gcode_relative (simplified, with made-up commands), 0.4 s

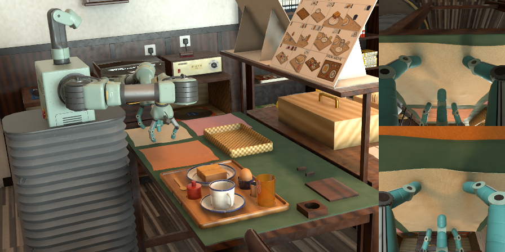R 395 -5 21, 1 26 -97, -84 53 13, 78, tips 0 -47 147, 41 24 147, -41 24 147. L 404 151 21, -2 -26 -97, 89 44 -13, 78, tips 0 47 147, 41 -23 146, -41 -23 147. Base. Camera -201 -2000 702, 32 90 -30, 93 -36 -6

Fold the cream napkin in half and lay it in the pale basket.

T1 G91 G1 X0.1 Y-1.5 Z-0.9 A0.0 B0.0 C0.0 S66.1
T1 M100 (thumb) 0.0 2.2 0.1
T1 M100 (index) -1.1 -1.1 0.0
T1 M100 (middle) 2.7 -1.9 0.0
T2 G91 G1 X0.6 Y1.4 Z-0.8 A0.0 B0.0 C0.0 S65.4
T2 M100 (thumb) 0.0 -3.3 -0.4
T2 M100 (index) -4.0 1.7 -0.5
T2 M100 (middle) 4.1 3.1 -0.5
